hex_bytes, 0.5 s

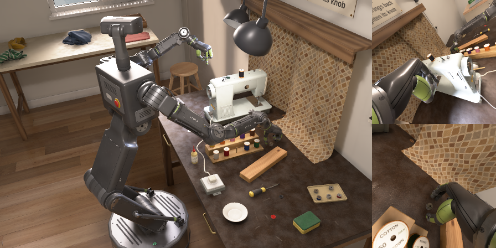R 398 1185 1499, -1 100 0, 92 1 39, 44, tips 15 17 124, 24 76 125, 6 76 125, -10 40 66, -22 39 59. L 70 873 1885, 25 95 -18, -80 31 51, 0, tips 21 -44 81, 18 -46 124, 6 -43 74, -10 -40 66, -22 -38 60. Base. Camera 1214, -4 57 82, 100 6 0

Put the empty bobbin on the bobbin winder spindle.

7D182A8408008008009ED8078487FA7FA7CB8018007CA7FF800800800800800800800800800800800800FFF800800800800800800800800800800800800800800800800800800
